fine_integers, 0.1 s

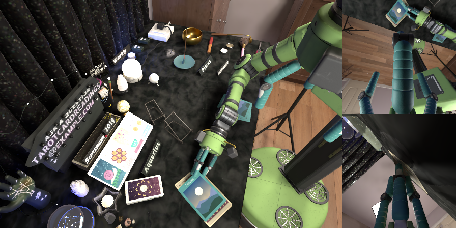R 556 -88 26, 77 52 -37, -36 -13 -93, 28. L 477 18 456, 0 0 -100, 0 -100 0, 102. Camera 733 127 715, -23 -56 -80, -91 40 -2
55647,-8812,2567,-17130,10176,-5771,2800,47683,1828,45634,31405,22,13,10199

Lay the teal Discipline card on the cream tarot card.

55476,-8959,2567,-17143,10168,-5750,2800,47678,1820,45627,31404,24,2,10200
